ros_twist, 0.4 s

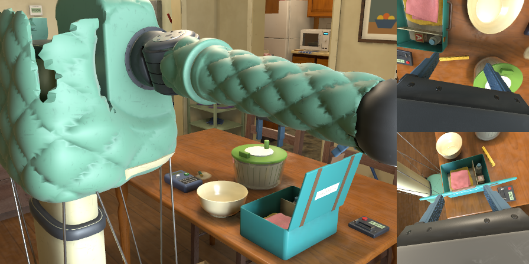R 509 -452 352, 3 68 -73, 100 -3 1, 86. L 604 -91 271, -4 0 -100, 9 100 -1, 97. Base. Camera -487 -1027 720, 60 74 -28, 77 -63 -1

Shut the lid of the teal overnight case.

right_twist: {linear: {x: 0.002, y: 0.004, z: -0.008}, angular: {x: 0.00, y: 0.00, z: 0.00}}
right_gripper: {position: 0.086}
left_twist: {linear: {x: -0.022, y: 0.227, z: 0.023}, angular: {x: -0.01, y: -0.09, z: -0.10}}
left_gripper: {position: 0.102}
cmd_vel: {linear: {x: 0.000, y: 0.000}, angular: {z: 0.000}}
